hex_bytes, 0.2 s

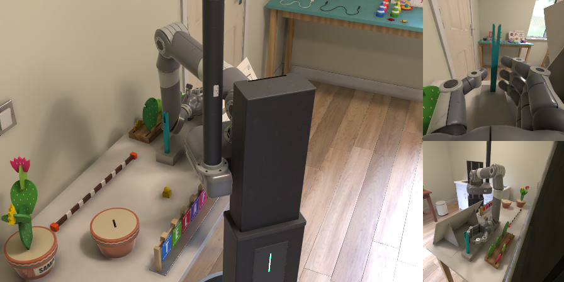R -17 1079 1976, 46 0 89, 89 0 -46, 25, tips 0 -25 176, 30 23 178, 0 23 178, -30 23 178. Base. Camera 2001, 0 56 83, 100 -1 0

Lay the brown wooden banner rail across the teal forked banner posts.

8CC78178379773B81CDD98008057FE8007F77FD8007FB7FD80080080D800800800
